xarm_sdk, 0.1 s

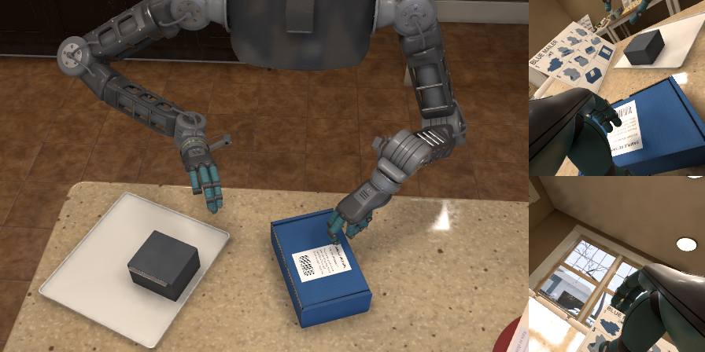R 463 -158 224, 80 27 -53, 50 17 85, 52, tips 15 13 124, 24 80 125, 6 81 125, -10 40 66. L 441 132 137, 3 -2 -100, -58 81 -3, 63, tips 15 -7 124, 24 -85 126, 6 -85 125, -10 -40 66. Base. Camera 1222 31 1150, -67 -7 -74, -8 100 -2
right.set_servo_cartesian([462.6, -157.6, 224.1, 122.0, -0.2, 108.5])
right.set_gripper_position(463)
right.move_thumb(15.1, 13.0, 124.1)
right.move_index(24.1, 79.8, 125.1)
right.move_middle(5.9, 80.8, 125.1)
right.move_ring(-9.8, 39.9, 66.3)
left.set_servo_cartesian([441.0, 131.7, 136.6, -178.0, 0.7, -144.4])
left.set_gripper_position(561)
left.move_thumb(14.6, -6.6, 124.0)
left.move_index(24.0, -85.0, 125.6)
left.move_middle(6.2, -84.9, 125.2)
left.move_ring(-10.4, -40.3, 66.5)
base.move(0.0, 0.0, 0.0)

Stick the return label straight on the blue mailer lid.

right.set_servo_cartesian([462.3, -157.5, 223.9, 122.0, -0.3, 108.3])
right.set_gripper_position(462)
right.move_thumb(15.3, 12.8, 124.0)
right.move_index(24.1, 79.9, 125.1)
right.move_ring(-9.9, 39.9, 66.4)
left.set_servo_cartesian([426.4, 175.7, 153.4, -177.6, 0.3, -146.3])
left.set_gripper_position(551)
left.move_thumb(14.7, -8.3, 124.0)
left.move_index(24.0, -85.4, 125.6)
left.move_middle(6.2, -85.2, 125.0)
left.move_ring(-10.4, -40.3, 66.6)
base.move(0.1, 0.0, 0.0)
